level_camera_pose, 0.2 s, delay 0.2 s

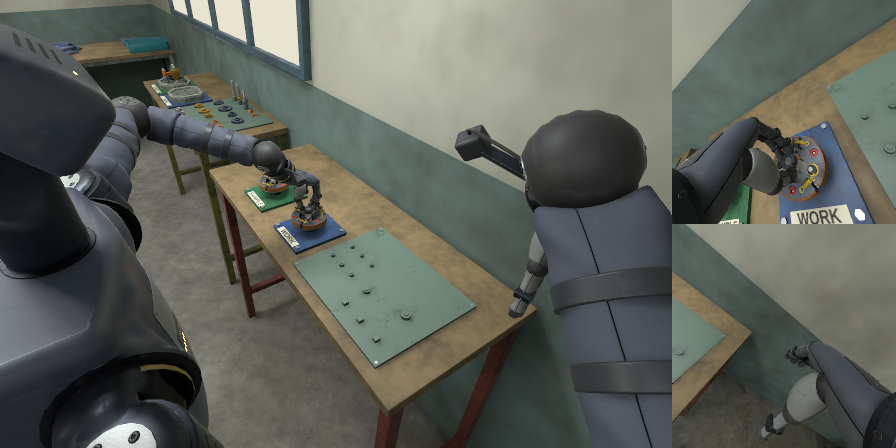R 248 316 304, 0 100 0, 83 0 56, 96, tips 15 -12 123, 21 106 124, 4 106 125, -13 107 122, -28 104 102. L -81 592 880, 1 100 2, -70 3 -71, 18, tips 16 -29 124, 25 -62 126, 6 -62 125, -10 -41 57, -22 -41 51. Base. Camera 672, 0 60 80, 100 0 0
R562579326500600500583500556096t500500500i500500500m500500500r500500500l500500500 L480648470501600502430503429018t500500500i500500500m500500500r500500500l500500500 B500500500

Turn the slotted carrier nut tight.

L480648470502600500404502472003t501483495i498511496m500508497l500499499
